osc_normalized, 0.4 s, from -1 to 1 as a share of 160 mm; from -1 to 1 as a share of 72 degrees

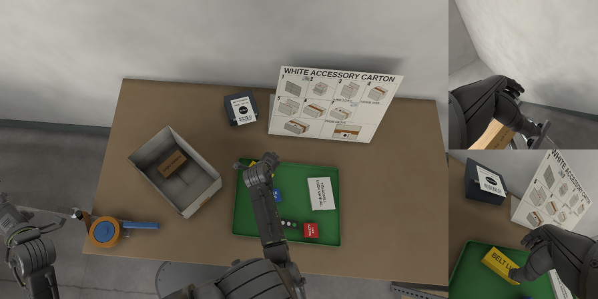R 341 -458 92, 0 0 -100, 48 -88 0, 51, tips 13 8 104, 18 72 106, 3 71 105, -11 73 103, -22 71 93. L 498 251 325, 52 24 -82, -74 -35 -57, 70, tips 12 2 105, 17 -80 105, 3 -81 105, -11 -81 102, -23 -81 89. Base. Camera 163 -210 1066, 29 -14 -95, -45 -89 0

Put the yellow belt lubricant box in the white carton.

[-0.009, 0.007, -0.132, 0.000, 0.000, 0.000, -0.29, 0.000, 0.000, 0.000, 0.000, 0.000, 0.000, 0.000, 0.000, 0.000, 0.000, 0.000, 0.000, 0.000, 0.000, 0.000, 0.000, 0.000, 0.000, 0.000, 0.000, 0.000, -0.73, 0.000, 0.000, 0.000, 0.000, 0.000, 0.000, 0.000, 0.000, 0.000, 0.000, 0.000, 0.000, 0.000, 0.000, 0.000, 0.000, 0.000, 0.000]
